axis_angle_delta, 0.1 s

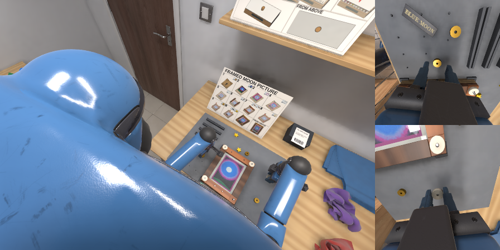R 481 -163 78, 0 0 -100, 100 9 0, 29. L 356 178 60, 0 0 -100, 99 -11 0, 43. Base. Camera 81 46 862, 38 35 -86, 68 -74 0

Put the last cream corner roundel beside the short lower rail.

right position: -5.4 2.0 0.4; rotation: 0.26 0.95 0.19 0.4; gripper: 0.0
left position: -0.1 0.0 0.1; rotation: -0.27 -0.60 -0.76 0.4
base: 0.0 0.0 0.0
